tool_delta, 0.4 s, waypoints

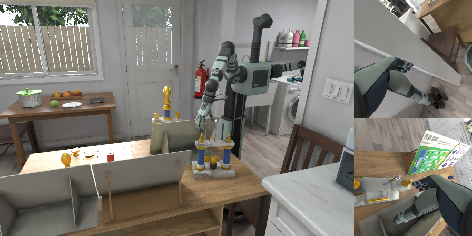R 162 449 1138, 21 95 22, -67 30 -67, 81, tips 13 -11 103, 17 86 105, 3 89 105, -10 88 103. L 998 459 1749, 1 100 0, 21 0 98, 81, tips 13 10 103, 18 -89 104, 3 -90 105, -11 -90 102. Base. Camera 1507, 0 34 94, 100 -1 0

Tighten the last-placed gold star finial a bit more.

R502509498497493469475t500519501i500491500m500482500r500484500 L500500500
